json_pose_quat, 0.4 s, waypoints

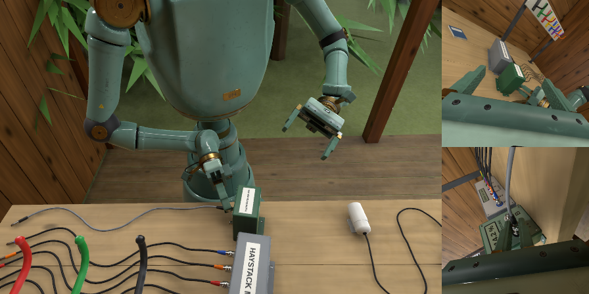R 375 -152 46, 93 -16 -32, -29 22 -93, 14. L 395 74 194, 45 -89 -12, -79 -45 41, 110. Base. Camera 792 -361 694, -66 32 -68, 48 88 -5
{"right": {"position": [0.375, -0.152, 0.046], "rotation": [0.412, -0.470, 0.664, -0.411], "gripper": 0.014}, "left": {"position": [0.395, 0.074, 0.194], "rotation": [0.460, 0.706, -0.249, 0.478], "gripper": 0.110}, "base": [0.000, 0.000, 0.000]}

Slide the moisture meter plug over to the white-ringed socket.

{"right": {"position": [0.374, -0.152, 0.046], "rotation": [0.413, -0.470, 0.664, -0.410], "gripper": 0.000}, "left": {"position": [0.395, 0.074, 0.193]}}
